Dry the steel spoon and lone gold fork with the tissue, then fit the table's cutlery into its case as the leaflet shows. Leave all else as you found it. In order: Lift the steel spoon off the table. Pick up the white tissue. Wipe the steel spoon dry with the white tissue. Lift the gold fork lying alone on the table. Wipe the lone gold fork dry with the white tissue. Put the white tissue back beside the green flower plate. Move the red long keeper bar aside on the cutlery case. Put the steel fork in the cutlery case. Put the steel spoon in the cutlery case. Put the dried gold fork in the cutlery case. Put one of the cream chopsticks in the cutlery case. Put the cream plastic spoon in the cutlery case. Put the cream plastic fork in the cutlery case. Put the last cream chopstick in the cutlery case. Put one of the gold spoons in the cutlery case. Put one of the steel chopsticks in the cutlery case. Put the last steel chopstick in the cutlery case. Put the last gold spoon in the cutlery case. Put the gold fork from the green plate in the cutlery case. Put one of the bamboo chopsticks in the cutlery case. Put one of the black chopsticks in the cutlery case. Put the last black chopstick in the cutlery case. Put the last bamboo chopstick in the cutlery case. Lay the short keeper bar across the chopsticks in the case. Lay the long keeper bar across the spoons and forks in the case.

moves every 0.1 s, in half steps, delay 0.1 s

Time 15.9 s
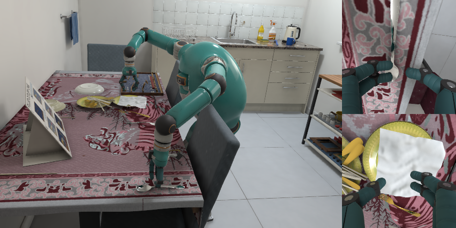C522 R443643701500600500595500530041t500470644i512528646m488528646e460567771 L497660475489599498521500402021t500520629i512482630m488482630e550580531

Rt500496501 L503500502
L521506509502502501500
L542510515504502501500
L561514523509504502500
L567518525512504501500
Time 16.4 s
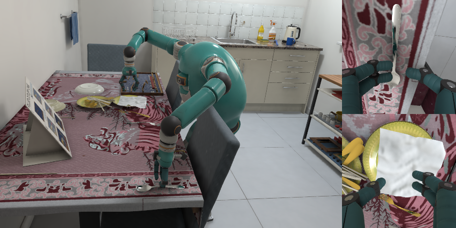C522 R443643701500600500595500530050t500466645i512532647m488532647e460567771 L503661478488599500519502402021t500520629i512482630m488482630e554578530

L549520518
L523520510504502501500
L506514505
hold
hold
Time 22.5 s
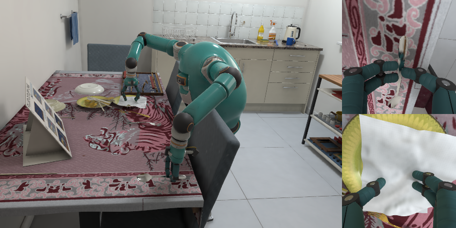C522 R445660701499600500595501530050t500466645i512533647m488533647e458575770 L511658481487599505517507402004t500512629i512491630m488492630e564573531

R500512500
R500512500
R500512500
R500512500
R500512500
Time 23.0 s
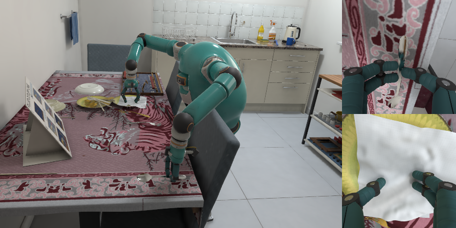C522 R445663701500600500595500530050t500466645i512533647m488533647e457577769 L511658481487599505517507402004t500512629i512491630m488492630e564573531

R500500500
hold
hold
hold
hold
hold
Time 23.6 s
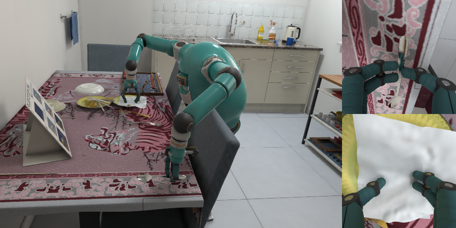C522 R445663701500600500595500530050t500466645i512533647m488533647e457577769 L511658481487599505517507402004t500512629i512491630m488492630e564573531

Rt500503500i500496500m500496500
Rt500505500i500495500m500495500 Li500501501m500502499
Ri500495500m500495500
Rt500505500i500495500m500495500
Rt500505500i500495500m500495500
Rt500505500i500495500m500494500
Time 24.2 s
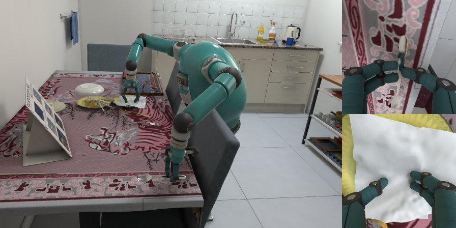C522 R445663701500600500595500530038t500472645i512527647m488527647e457577769 L511658481487599505517507402004t500512629i512491631m488492630e564573531

Rt500505500i500495500m500495500
Rt500505500i500495500m500495500
Rt500505500i500495500m500494500
Rt500505500i500495500 Lt500496498i500502499m500503499
Rt500505500i500495500m500494500
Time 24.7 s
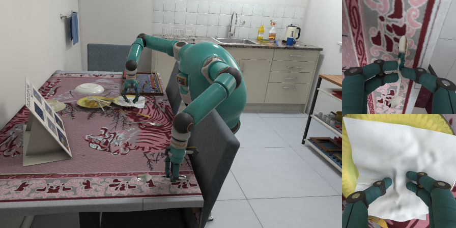C522 R445663701499600500595500530023t500480645i512520647m488519647e457577769 L511658481487599505517507402004t500512629i512491631m488493630e564573531

Rt500505500i500495500m500494500
Rt500505500i500495500m500494500
Rt500505500i500495500m500494500
Rt500505500i500495500m500494500
Rt500505500i500495500m500494500
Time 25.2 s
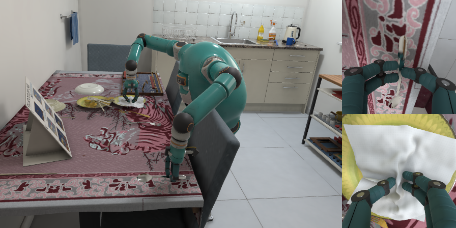C522 R445663701499600500595500530008t500487645i512513647m488511647e457577769 L511658481487599505517507402003t500512630i512491631m488493630e564573531

Rt500505500i500495500m500494500
Rt500505500i500495500m500494500
Rt500505500i500494500m500494500
Rt500505500i500494500m500494500
Rt500505500i500494500
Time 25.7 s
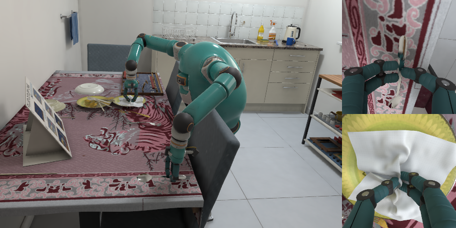C522 R445663701499600500595500530000t500492646i512506647m488504648e457577769 L511658481487599505517507402003t500512630i512491631m488493630e564573531

Rt500506499i500494499
Rt500507497i500494498m500493497
Rt500517491i500486493m500485493
Rt500526485i500479489m500478488
Rt500528482i500477487m500476486
